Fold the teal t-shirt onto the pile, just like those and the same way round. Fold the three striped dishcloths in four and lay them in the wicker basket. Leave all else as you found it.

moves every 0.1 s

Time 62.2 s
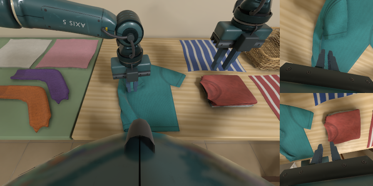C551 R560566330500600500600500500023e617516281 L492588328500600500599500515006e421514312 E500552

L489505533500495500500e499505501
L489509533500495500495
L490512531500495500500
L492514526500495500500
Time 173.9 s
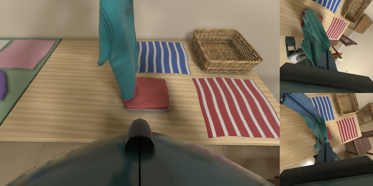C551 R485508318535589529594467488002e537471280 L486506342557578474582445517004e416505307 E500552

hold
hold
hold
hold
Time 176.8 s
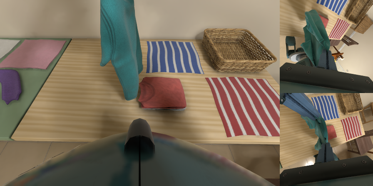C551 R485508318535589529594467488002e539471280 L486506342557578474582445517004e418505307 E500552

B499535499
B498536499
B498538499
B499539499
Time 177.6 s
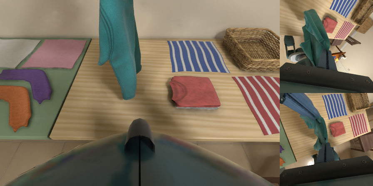C551 R485508318535589529594467488002e539471280 L486506342557578474582445517004e417505307 E500552

B499533499
B499530500
B499526500
B499523499
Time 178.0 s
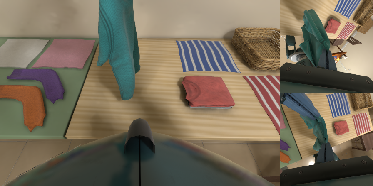C551 R485508318535589529594467488002e538471280 L486506342557578474582445517004e417505307 E500552

B499519499
B500515500
B500510500
B500506500
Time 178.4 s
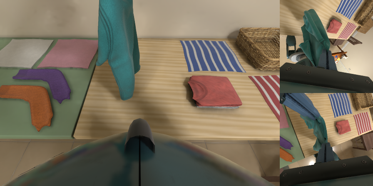C551 R485508318535589529594467488002e537471280 L486507342557578474582445517004e416505307 E500552

hold
hold
hold
hold
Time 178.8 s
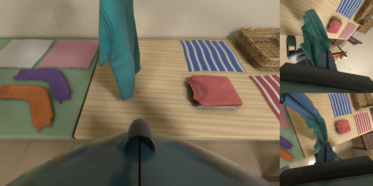C551 R485508318535589529594467488002e537471280 L486507342557578474582445517004e416505307 E500552

hold
R501500500 L500500500500499501500
R502500499499499501500 L500500500499498502500
R503500499499498502500 L500500500498497502500
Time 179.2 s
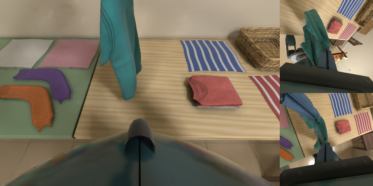C551 R485508318534590528594468489002e538471280 L486507342556579474583447519004e416504307 E500552

R503500499499497503500 L500500499497496502500
R504501498499497503500 L500500499496495503500
R505501497498497503500 L499500498495494504500
R506500497498496504500 L499500498494493505500
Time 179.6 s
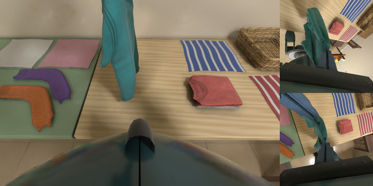C551 R487508317528592528596472494002e542470281 L486507341554579473583453529004e416503306 E500552

R506500497497495505500 L499501497494493505500
R507501497497495505500 L500501496494493505500
R507501497497495505500 L500501495493492505500
R507500496498495504500 L499500494493492505500
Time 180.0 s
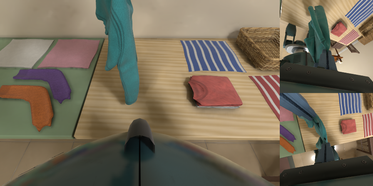C551 R490508316519594527598479502002e550470282 L486507339551581471583462542004e417502306 E500552

R507500496498495504500 L499500494494492506500
R507500496497496505500 L499501493494492506500
R507501496497496505500 L499501492493492505500
R507501497498495505500 L499501492493492505500
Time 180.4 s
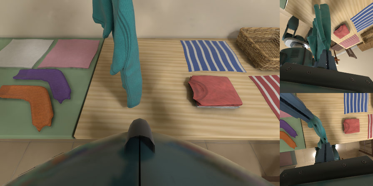C551 R493508314511596525599486510002e558471284 L485508336549582469579474555004e416501305 E500552

R507501496498495505500 L499501492494493506500
R507500496497495505500 L499501491494493506500
R507500496497495504500 L499501491493492505500
R507500496498495504500 L499501490493492505500
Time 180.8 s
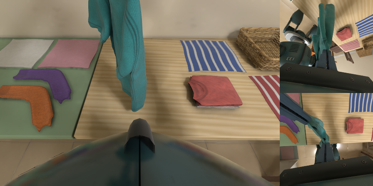C551 R496508313503597522598493517002e566472285 L485508332546582466574486565004e415500304 E500552

R507501495498495505500 L500501490493492505500
R507501495497495505500 L500501489493492506500
R507500496497496504500 L499501490494492506500
R507500496498496505500 L499501490495492505500
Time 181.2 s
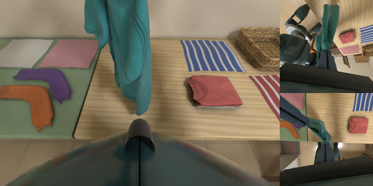C551 R499509311494598519597501524002e572475286 L485509327543583464567498574004e413500303 E500552

R507501495498495505500e518505499 L500501490496492504500
R507501495498495506500e518506499 L501502490499491504500
R507501495497495506500e518508500 L501502489502490503500e486493489
R507502495497495506500 L501502488503489503500
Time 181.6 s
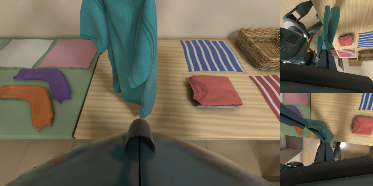C551 R502509309484598515594510531002e580478285 L485510323544585469556501583004e409498300 E500552

R507502494498495507500 L501502486503489503500
R507503494498495507500 L502503485504489503500
R507503494497495507500 L502503484504489503500
R506504494497495506500 L502503482503489503500
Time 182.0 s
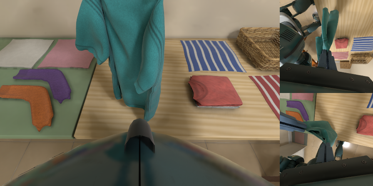C551 R505510306473596510590521537002e588482286 L486511316544588481542499591004e403495295 E500552

R506504493498495507500 L502503481503490502500
R507504493498495507500 L502503480504490502500
R507504493498495506500 L503503480504489503500
R506504494498496506500 L503503481503490503500
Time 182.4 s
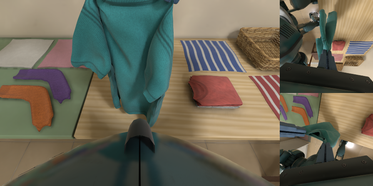C551 R507512303464593505585531543002e595488286 L487512307543590492528495596004e398493290 E500552

R506504495498496505500 L502503483502492502500e494491487
R505503495498497504500 L501502485502493502500
R504502496498497504500 L501502487502494502500
R503502497499498503500 L501502490502495501500
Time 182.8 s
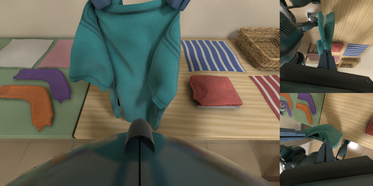C551 R509513301457590501580537546002e600492285 L488514301541591499518493598004e397489285 E500552

R502502498499499502500 L500501493501497501500
L499500497500498501500
R501500500 L500500499
hold
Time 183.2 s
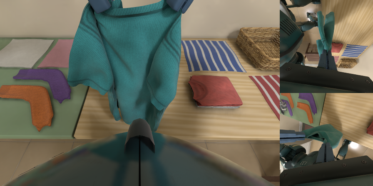C551 R510514301456590500580539547002e602493285 L488514300541591500516493598004e396488284 E500552

hold
hold
hold
hold
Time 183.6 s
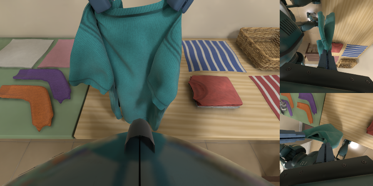C551 R510514301456590500580539546002e602494285 L488514300541591500516493598004e396488284 E500552

hold
hold
hold
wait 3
R500503501 L499503501
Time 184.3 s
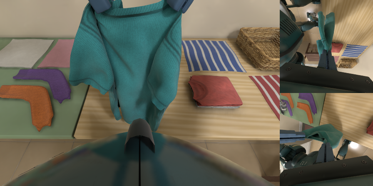C551 R510514301456590500580539546002e602494285 L488514300541591500516493598004e396488284 E500552

R501507503 L499507503
R501511506500499500500 L499511506
R501514509e503505501 L500514508
R501517511 L499518511
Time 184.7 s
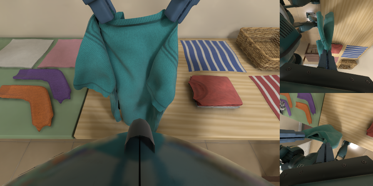C551 R510519304456590500579539547002e602495286 L488519303541591500516493598004e396490286 E500552

R501519513 L499520513500500500500
R501521517 L499521518
R501521521501500500500 L499521521500499500500
R501520525 L499521525e501507507
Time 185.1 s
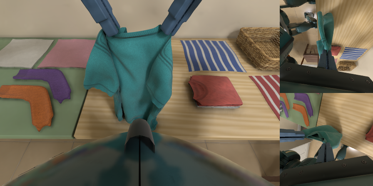C551 R510528311456590500579539548002e603500288 L487528311541591500516493599004e395495289 E500552

R500519527 L499520526501499500500
R500519528502500500500 L500519527501499500500
R500519528 L500519528501498501500
R500518528e495506507 L499518529
